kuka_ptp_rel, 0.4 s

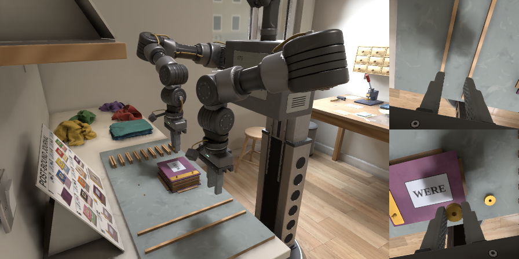R joints 102 7 -111 111 -68 4 12, 437 -58 943, -1 -1 -100, 1 -100 1, 22. L joints 104 38 -115 119 -70 2 -11, 456 266 953, 0 0 -100, 0 -100 0, 29. Torso joints 765. Base. Camera 790 785 1371, -43 -83 -36, -88 47 -1

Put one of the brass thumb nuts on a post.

R: PTP_REL {A1 -1.51, A2 -7.01, A3 0.23, A4 -7.49, A5 0.15, A6 1.16, A7 0.06}
R: GRIP(0.3)
L: PTP_REL {A1 0.18, A2 -0.03, A3 0.07, A4 0.20, A5 -0.10, A6 0.11, A7 0.22}
SET_torso({t1 -1.1})
